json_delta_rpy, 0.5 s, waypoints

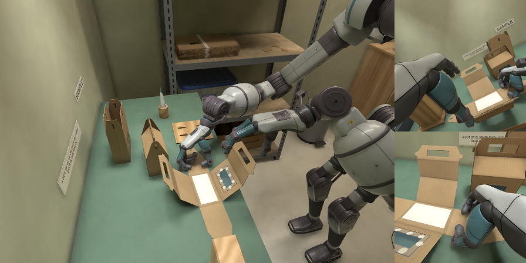R 763 -33 0, -3 51 -86, 100 3 -2, 20, tips 26 29 132, 26 85 133, 9 54 91. L 641 114 214, 43 -7 -90, -90 -5 -43, 119, tips 21 14 152, 30 -130 153, 6 -130 155. Base. Camera 895 598 697, -16 -77 -62, -98 21 0

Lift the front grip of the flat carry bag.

{"right": {"position": {"x": -1.2, "y": -0.1, "z": -10.0}, "rotation": {"roll": -0.1, "pitch": 0.6, "yaw": 0.0}, "grip": 0.18, "thumb": {"thumb_x": -1.4, "thumb_y": -0.7, "thumb_z": 0.8}, "index": {"index_x": -1.0, "index_y": 2.6, "index_z": 2.0}, "middle": {"middle_x": 0.0, "middle_y": 0.0, "middle_z": -0.3}}, "left": {"position": {"x": 10.7, "y": -0.2, "z": -57.2}, "rotation": {"roll": -0.4, "pitch": 1.5, "yaw": 0.0}, "thumb": {"thumb_x": -0.2, "thumb_y": 0.0, "thumb_z": 0.0}, "index": {"index_x": 0.1, "index_y": -0.1, "index_z": 0.0}, "middle": {"middle_x": -0.1, "middle_y": -0.3, "middle_z": 0.0}}, "base": {"forward": 0.1, "left": 0.0, "turn_left": 0.0}}
